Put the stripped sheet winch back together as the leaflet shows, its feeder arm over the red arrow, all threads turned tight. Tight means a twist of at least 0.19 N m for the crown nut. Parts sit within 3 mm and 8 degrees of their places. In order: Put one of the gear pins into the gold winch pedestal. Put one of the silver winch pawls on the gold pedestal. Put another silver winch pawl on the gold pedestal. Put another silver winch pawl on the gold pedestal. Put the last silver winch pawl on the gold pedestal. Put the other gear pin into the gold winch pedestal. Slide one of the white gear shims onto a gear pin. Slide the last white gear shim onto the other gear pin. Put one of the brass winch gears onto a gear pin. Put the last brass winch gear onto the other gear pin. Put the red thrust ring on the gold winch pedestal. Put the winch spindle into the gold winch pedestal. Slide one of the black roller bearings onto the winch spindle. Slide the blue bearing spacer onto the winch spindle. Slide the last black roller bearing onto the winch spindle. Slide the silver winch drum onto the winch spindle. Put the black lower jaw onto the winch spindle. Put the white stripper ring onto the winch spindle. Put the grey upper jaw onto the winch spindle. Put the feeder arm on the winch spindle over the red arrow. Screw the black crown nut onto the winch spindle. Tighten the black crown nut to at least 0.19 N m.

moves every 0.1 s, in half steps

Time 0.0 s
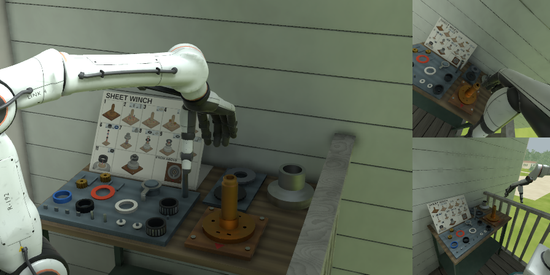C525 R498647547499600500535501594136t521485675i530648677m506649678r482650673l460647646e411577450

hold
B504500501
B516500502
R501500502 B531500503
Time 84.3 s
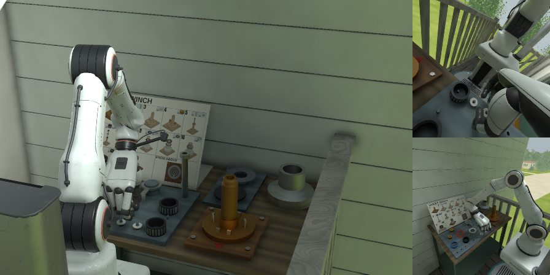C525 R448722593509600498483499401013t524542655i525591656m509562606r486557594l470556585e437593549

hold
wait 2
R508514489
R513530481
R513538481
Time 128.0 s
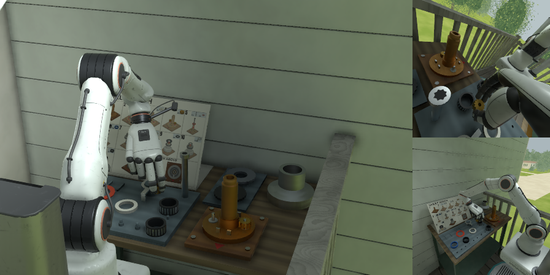C525 R467710618509600501510500400029t521541676i534590678m509592678r486560580l469559572e439601558

R622490435497554499500
R622494435497552499500
R616498437499548498500
R612504437499546498500
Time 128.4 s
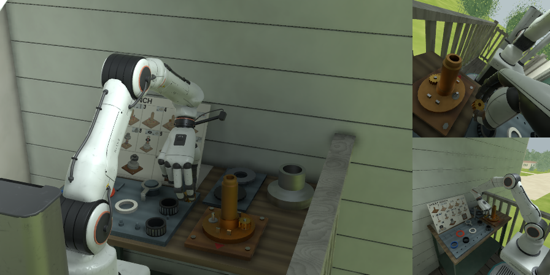C525 R493709604509600497471499404029t521541676i534590678m509592678r486560580l469559572e455600554

R603510441499542498500
R578518455499532498500
R549522473499520498500
R523516487
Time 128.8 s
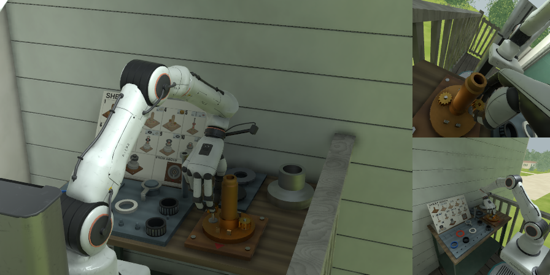C525 R508714596507600494451498413029t521541676i534590678m509592678r486560580l469559572e467603552

R506504495
R497496499501500497500
hold
hold
hold
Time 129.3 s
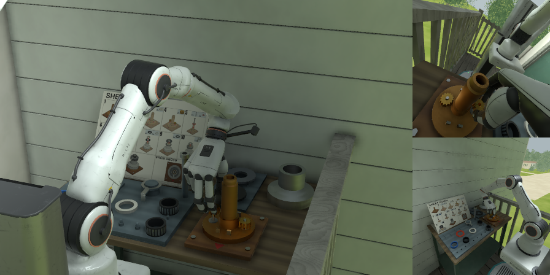C525 R508714596509599494451499413029t521541676i534590678m509592678r486560580l469559572e467604552

hold
R497498499
hold
R497498499
hold
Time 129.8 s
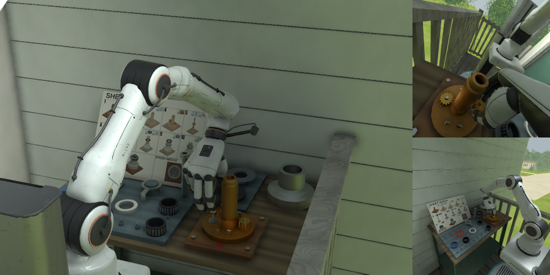C525 R508714596509599494451499413029t521541676i534590678m509592678r486560580l469559572e467604552

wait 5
R500500500
R500502500
R500504500
R500506500
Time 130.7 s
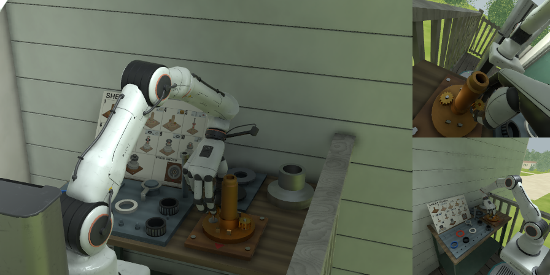C525 R508715596509599494451499413029t521541676i534590678m509592678r486560580l469559572e467604552

R500506500
R499506498t501510498m500494497r500502499
R501506497
R501508497
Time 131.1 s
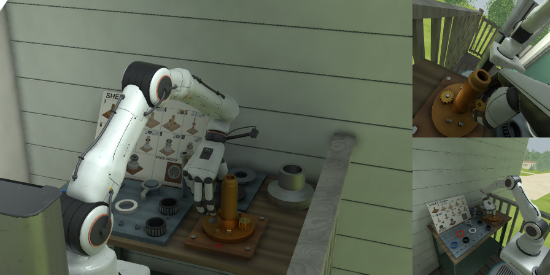C525 R508716596509599494451499413029t521541676i534590678m509591678r486561579l469559572e467605553

R499508498
R499508498
R499508498
R499508498
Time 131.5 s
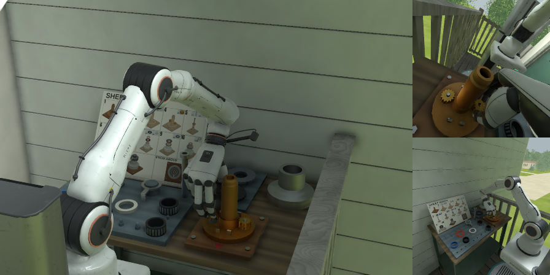C525 R508719596509599494451499413029t521540677i534590678m509591677r486561579l469559572e468606554

R499508498
R499508498
R499506498
hold
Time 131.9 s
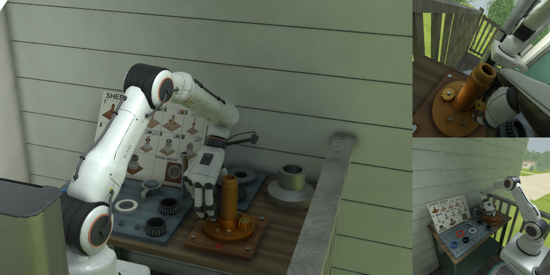C525 R508721596509599494451499413029t521540677i534590678m509591677r486561579l469559572e468607554

hold
hold
R499500498t501505499i500498500m500497499
Rt500499500i500499500m500499500
Ri500501500m500501500
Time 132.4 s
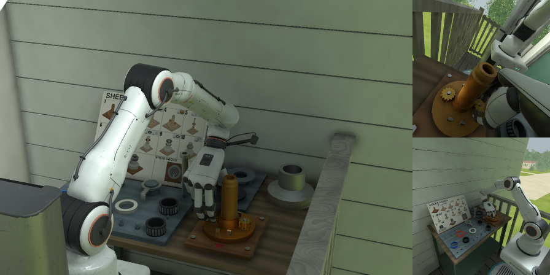C525 R508721596509599494451499413031t521539677i534590678m509592678r486561579l469559572e468607554

Rt500499500i500502500m500502500
Rt500499500i500503500m500503500
Rt500497500i500503500m500503500
Rt500494500i500507500m500506500r500498505l501498504
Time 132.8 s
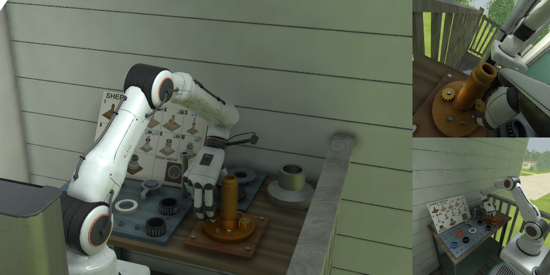C525 R508721596509599494451499413037t521537677i534594678m509596678r486561579l469559572e468607554

Rl500498505
Rr500497509l501498508
Rr500499506l501499506
R499490498i500501500r500500505l500500504
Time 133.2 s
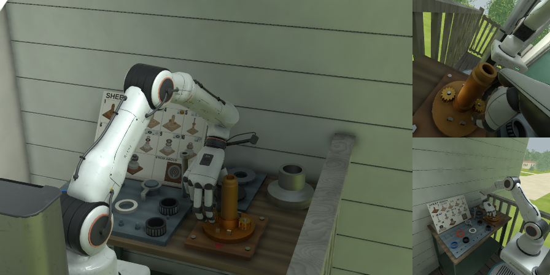C525 R508721596509599494451499413046t521533677i534599678m509600678r486558589l470556581e468607554

R499472498r500500503l500500502
R492460502498496501500i500502500m500501500r500500503l500500502
R476464509498490501500i500501500
R450472521498482501500t500498500i500502500m500503500r500499502l501499502
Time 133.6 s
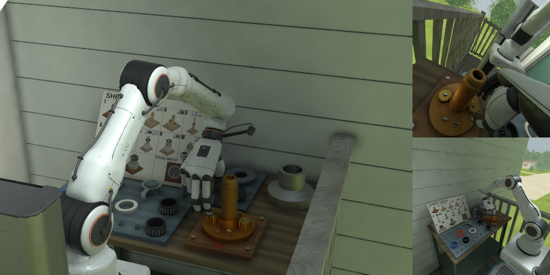C525 R505714598508599494456499410047t521532677i534601678m509601678r486558592l469556583e466604553

R419480533497470504500
R395486544495460504500t500496500i500503500m500503500r500499501
R386494549496456502500
R382498550499454503500t501497500i500503500m500503500
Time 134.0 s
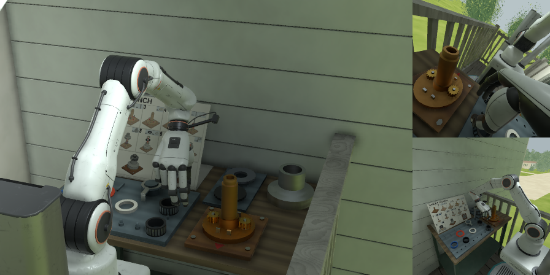C525 R482712608508600494485496401054t521529677i534604678m509604678r486557594l470555585e453602556

R382498550500452504500
R382498550502452504500t500497500i500503500m500503500
R384500550504450505500
R384500550504450505500t500497500i500503500m500503500
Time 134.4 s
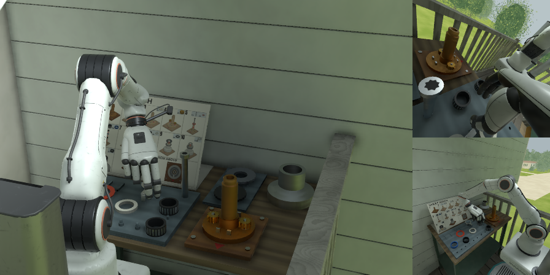C525 R456712619507600498523497403060t521526677i534607678m509607678r486557594l470555585e438602559

R385500551506450504500m500502500
R385502551508452503500t500497500i500503500m500503500
R384502550509450505500
R388504548509450505500t500498500
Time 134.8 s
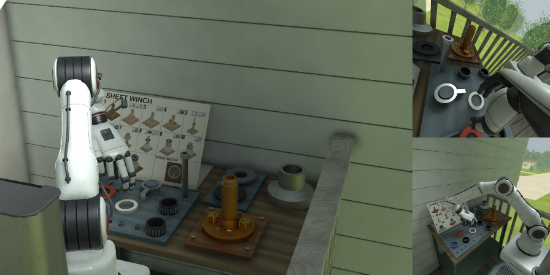C525 R431713630505600504557501418066t521523677i534610678m509611678r486557594l470555585e424603560

R394508547510452502500
R410516540508460503500
R438522527505472502500
R467520515505484502500
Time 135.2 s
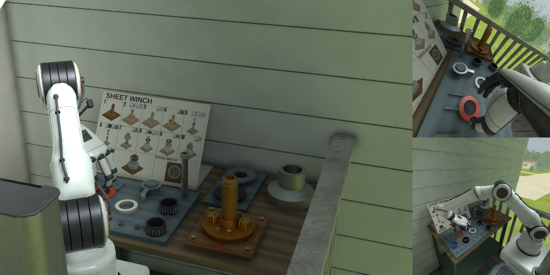C525 R413717638503600509577503436067t521522677i534611678m509611678r486557594l470555585e413607561

R487510506505492502500
hold
hold
R503498496
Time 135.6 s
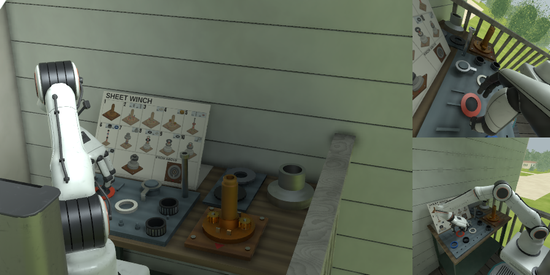C525 R412718639502599511578505437067t521522677i534611678m509611678r486557594l470555585e412607561

hold
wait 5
R503498496
hold
hold
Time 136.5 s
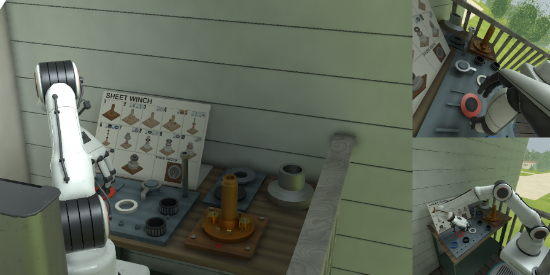C525 R412718639502599511578505437067t521522677i534611678m509611678r486557594l470555585e412606561

hold
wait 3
R515512500
R525528502
R523538502
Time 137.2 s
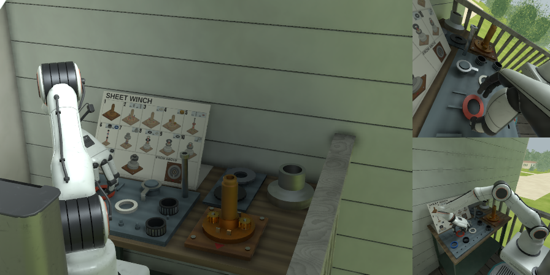C525 R415721639502599511578505437067t521522677i534611678m509611678r486557594l470555585e413608562

R514534502501500502500t500503500i500497500m500497500
R506522499t500506500i500495500m500495500
Ri500495500m500495500
R499500498500500500500t500505500i499500500m500499500
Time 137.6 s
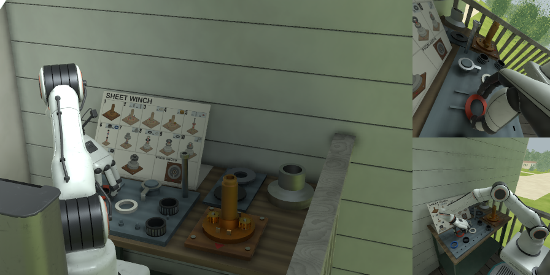C525 R417726639501599511578506437059t521527677i534607678m509607678r486557594l470555585e414609564

R500500500t500504500i500501500m500501500
Rt500502500i500498500m500498500
Rt501504499i500494499m500495499r500500497l500501498
Rr500500496l501500496
R501500497t501506499m500495499r500500496l501500496
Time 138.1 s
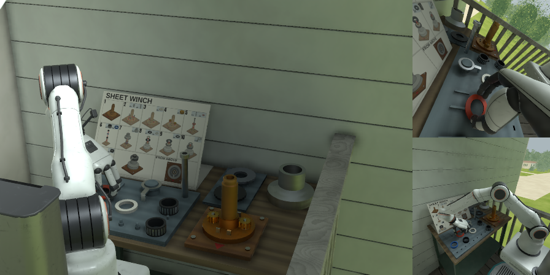C525 R417726640501599511578506437058t521527676i534606678m509606678r486557591l470556582e414610564

Rr500501496l500501497
Rl500501498
hold
Rt501508499r499501497l500501498
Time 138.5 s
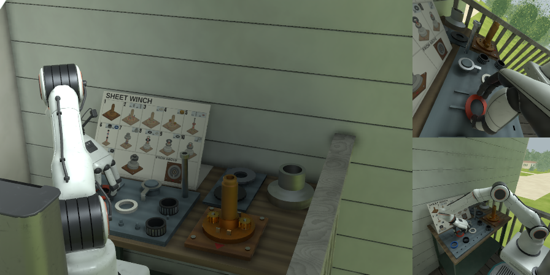C525 R417726640501599511578506437056t521527676i534604677m509606678r486558587l470557579e414609564

hold
Rt501510499i499497500m500495499r500501497l500501497
Rt501511499i499496500r500501497l501501497
hold
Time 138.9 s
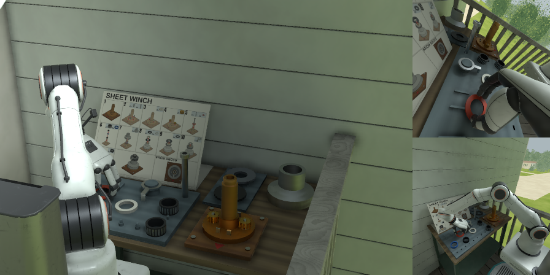C525 R417726640501599511578506437054t521528677i533602677m509606678r486559583l470558575e414609564

Rt501512498m500494498r500501497l500501497
R503500496
R503484496i500498500r500502498
R506466495500502500500
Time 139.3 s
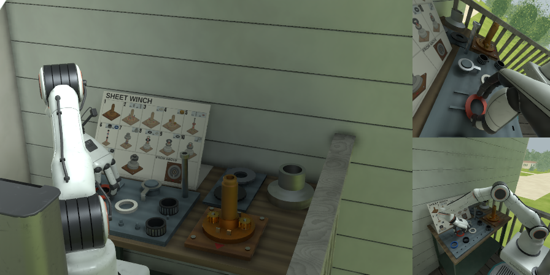C525 R417724640501599511578506437054t521529676i533602678m509607678r486561580l469559573e414609563

R522452490500506500500
R544448482500510500500
R572442471498514501500
R592438460497518499500
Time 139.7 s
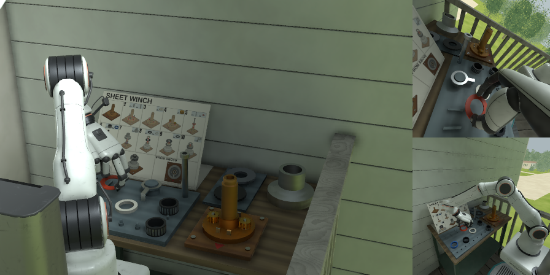C525 R428713635502599510572506431054t521529676i533602678m509607678r486561580l469559573e419602558

R606438453499522498500
R611442450499522498500
R611446450497520499500
R612446448497518499500
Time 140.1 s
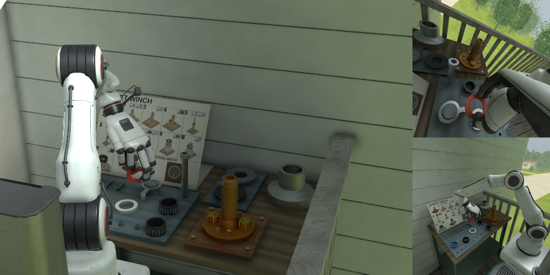C525 R452701625503599510561506421054t521529676i533602678m509607678r486561580l469559573e430593549

R614448447497516499500
R613448445499516498500
R612450446498514496500
R613450443498510496500
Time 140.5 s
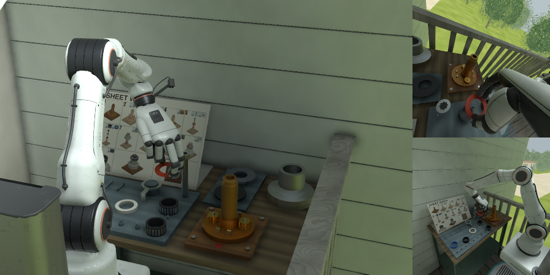C525 R476690614503599510552507415054t521529676i533602678m509607678r486561580l469559573e438587539

R614452442498508496500
R612454441497506499500
R612456441
R614462441495498498500
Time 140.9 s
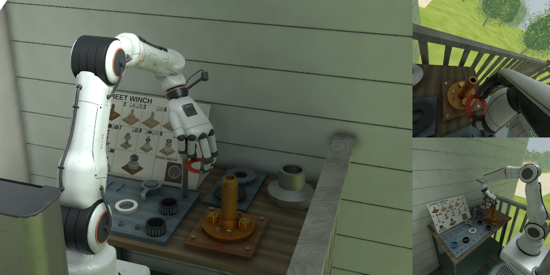C525 R501680602503600509550507414054t521529676i533602678m509607678r486561580l469559573e444583530

R612476441489492501500
R601492446488488503500
R575510458488488503500
R547524474490490502500
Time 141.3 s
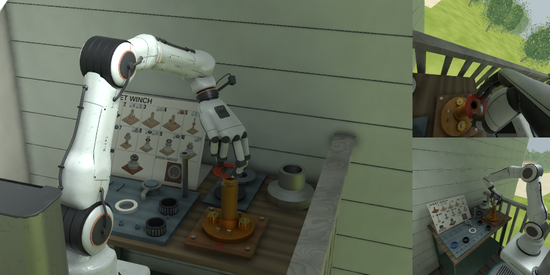C525 R519680592498600502557503418054t521529676i533602678m509607678r486561580l469559573e450583528

R521536488494494501500
R506538495
R499524498
hold
